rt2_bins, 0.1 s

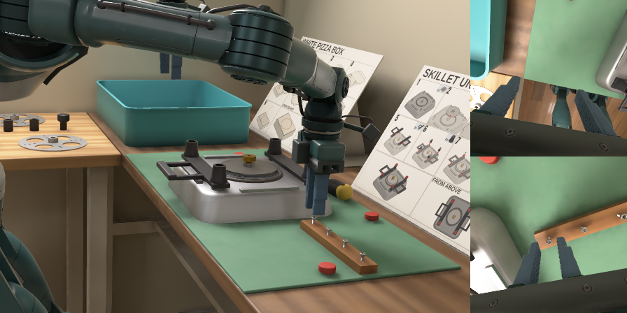R 520 -204 855, 0 0 -100, -14 -99 0, 25. L 401 296 1011, 1 -1 -100, 0 -100 1, 80. Base. Camera -54 -1245 1241, 36 90 -25, 93 -36 6

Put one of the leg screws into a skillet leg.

0 128 128 125 128 128 127 197 128 128 128 128 128 128 69 128 128 128
